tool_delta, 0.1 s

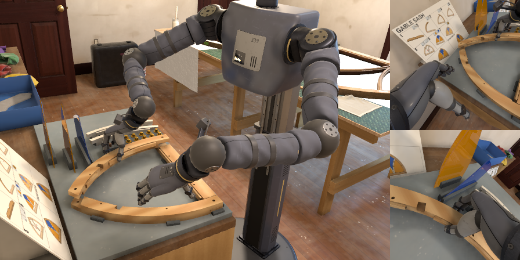R -261 688 1077, -9 98 -18, -86 2 51, 36, tips 18 19 126, 21 71 126, 4 70 127, -10 40 66, -22 39 59. L -48 568 722, 8 93 37, 99 -4 -13, 96, tips 15 12 123, 21 -106 124, 4 -106 125, -13 -107 122, -28 -104 102. Base. Camera 761, 2 47 88, 100 -3 0

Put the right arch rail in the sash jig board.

R499503508501496500485t500524495i500488498m501487495r500500501l500500500 L500500500 B500500500
